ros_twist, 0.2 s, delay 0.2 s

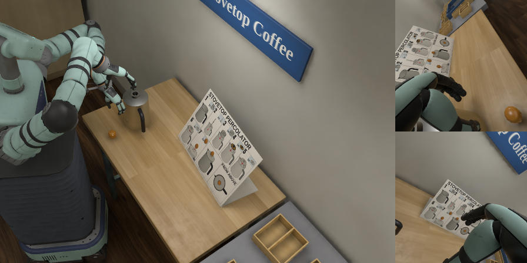R 405 -11 436, 0 0 -100, 100 0 0, 81, tips 13 -10 103, 18 89 104, 3 90 105. L 359 121 172, -5 6 -100, -81 58 8, 43, tips 13 -12 104, 20 -68 105, 6 -67 105. Base. Camera 491 -1012 1390, 14 62 -77, 99 -13 7

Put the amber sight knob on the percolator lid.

right_twist: {linear: {x: 0.000, y: 0.000, z: 0.000}, angular: {x: 0.00, y: 0.00, z: 0.00}}
right_gripper: {position: 0.081}
right_thumb: {thumb_x: 0.000, thumb_y: 0.000, thumb_z: 0.000}
right_index: {index_x: 0.000, index_y: 0.000, index_z: 0.000}
right_middle: {middle_x: 0.000, middle_y: 0.000, middle_z: 0.000}
left_twist: {linear: {x: -0.027, y: -0.023, z: -0.093}, angular: {x: 0.06, y: 0.07, z: -0.67}}
left_gripper: {position: 0.043}
left_thumb: {thumb_x: 0.000, thumb_y: 0.000, thumb_z: 0.000}
left_index: {index_x: 0.000, index_y: 0.000, index_z: 0.000}
left_middle: {middle_x: 0.000, middle_y: 0.000, middle_z: 0.000}
cmd_vel: {linear: {x: 0.000, y: 0.000}, angular: {z: 0.00}}
